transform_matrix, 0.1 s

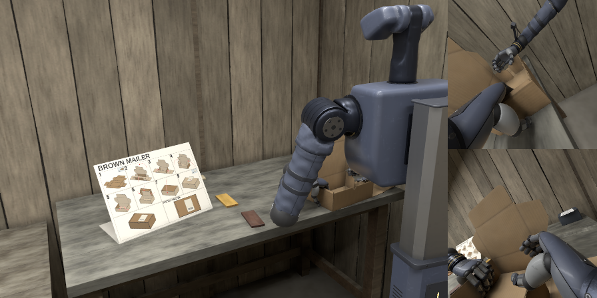R 513 -172 889, -4 97 -23, 93 12 35, 49, tips 14 14 125, 21 78 125, 4 79 125, -12 78 122, -24 80 109. L 444 20 820, 7 -22 -97, -26 94 -23, 22, tips 17 -28 124, 22 -65 125, 4 -66 124, -13 -65 122, -27 -77 109. Base. Camera -893 744 1522, 93 -22 -30, -24 -97 -4
right matrix: -0.365 0.930 -0.036 0.513 0.203 0.118 0.972 -0.172 0.908 0.348 -0.232 0.889; gripper: 0.049; thumb: 0.014 0.014 0.125; index: 0.021 0.078 0.125; middle: 0.004 0.079 0.125; ring: -0.012 0.078 0.122; little: -0.024 0.080 0.109
left matrix: -0.962 -0.265 0.066 0.444 -0.273 0.936 -0.224 0.020 -0.003 -0.234 -0.972 0.820; gripper: 0.022; thumb: 0.017 -0.028 0.124; index: 0.022 -0.065 0.125; middle: 0.004 -0.066 0.124; ring: -0.013 -0.065 0.122; little: -0.027 -0.077 0.109
base: 0.000 0.000 0.000

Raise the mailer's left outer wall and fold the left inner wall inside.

right matrix: -0.341 0.939 -0.045 0.513 0.199 0.119 0.973 -0.171 0.919 0.322 -0.228 0.877; gripper: 0.052; thumb: 0.011 0.012 0.124; middle: 0.004 0.080 0.125; ring: -0.016 0.074 0.121; little: -0.024 0.079 0.109
left matrix: -0.962 -0.270 0.032 0.446 -0.271 0.954 -0.130 0.019 0.004 -0.133 -0.991 0.824; gripper: 0.031; thumb: 0.015 -0.023 0.124; index: 0.021 -0.070 0.125; middle: 0.004 -0.070 0.125; ring: -0.013 -0.072 0.121
